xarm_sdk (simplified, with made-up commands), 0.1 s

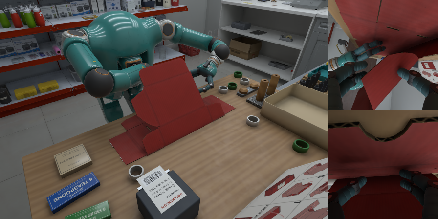R 460 -7 823, 85 1 -53, -1 100 2, 65, tips 0 -42 141, 12 39 142, -12 41 143. L 457 117 900, 16 -88 -44, 97 22 -7, 57, tips 0 36 136, 12 -38 138, -12 -38 138. Base. Camera 1023 -424 1335, -67 47 -58, 58 82 -2
right.set_servo_cartesian([460.4, -6.7, 822.5, 178.4, 57.9, 179.0])
right.set_gripper_position(441)
right.move_thumb(0.0, -42.2, 141.3)
right.move_index(11.5, 39.5, 142.4)
right.move_middle(-11.5, 41.2, 142.7)
left.set_servo_cartesian([456.8, 117.4, 899.7, -171.1, 63.5, 110.5])
left.set_gripper_position(384)
left.move_thumb(0.0, 36.1, 136.3)
left.move_index(11.5, -37.9, 138.4)
left.move_middle(-11.5, -37.9, 138.4)
base.move(0.0, 0.0, 0.0)

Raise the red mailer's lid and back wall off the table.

right.set_servo_cartesian([461.0, -7.2, 811.0, 182.3, 56.9, 182.5])
right.set_gripper_position(492)
right.move_thumb(0.0, -41.9, 141.0)
right.move_index(11.5, 55.5, 144.4)
right.move_middle(-11.5, 41.0, 142.0)
left.set_servo_cartesian([479.7, 115.1, 913.7, -170.3, 63.4, 110.4])
left.set_gripper_position(378)
left.move_thumb(0.0, 35.6, 137.0)
left.move_index(11.5, -37.9, 138.9)
left.move_middle(-11.5, -37.9, 138.9)
